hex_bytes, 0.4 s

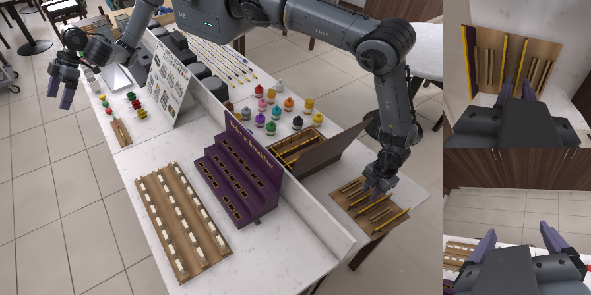R -577 516 726, -45 76 -46, -72 0 70, 94. L 481 856 540, 0 100 0, -47 0 88, 24. Base. Camera 922, -5 73 68, 100 6 0

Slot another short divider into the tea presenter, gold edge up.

80080080080080080000080780B9267FE80180EBF2800800800
